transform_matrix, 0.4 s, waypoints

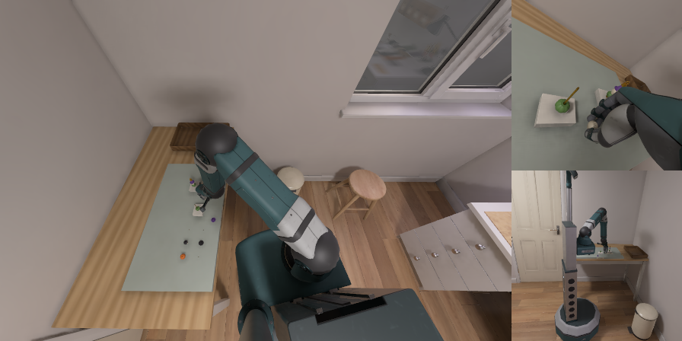R 449 340 54, 0 0 -100, 77 63 0, 11, tips 15 34 124, 25 59 126, 7 60 125. Base. Camera 10 159 891, 55 -11 -83, -20 -98 0
matrix: -0.634 0.773 0.000 0.449 0.773 0.634 0.002 0.340 0.002 0.001 -1.000 0.054; gripper: 0.011; thumb: 0.015 0.034 0.124; index: 0.025 0.059 0.126; middle: 0.007 0.060 0.125
base: 0.000 0.000 0.000

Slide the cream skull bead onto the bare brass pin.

matrix: -0.678 0.735 0.002 0.428 0.735 0.678 0.002 0.359 0.000 0.003 -1.000 0.130; gripper: 0.000; thumb: 0.016 0.044 0.121; index: 0.023 0.052 0.124; middle: 0.006 0.055 0.124
